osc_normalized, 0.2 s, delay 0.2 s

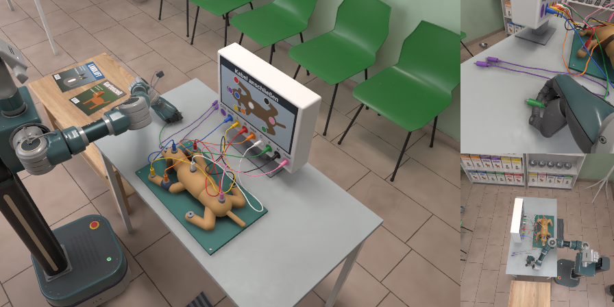R 633 61 -4, 46 10 -88, 23 -97 1, 1, tips 19 34 106, 19 57 107, 6 44 68, -10 40 60, -21 40 55. Base. Camera 146 -1198 1209, 35 58 -74, 86 -51 0

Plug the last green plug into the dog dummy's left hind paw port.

[0.005, -0.005, 0.091, 0.000, 0.000, 0.000, 1.00, 0.001, -0.007, 0.005, 0.001, 0.006, 0.009, 0.000, 0.000, -0.008, 0.000, 0.000, 0.000, -0.001, 0.002, -0.006, 0.000, 0.000, 0.000]
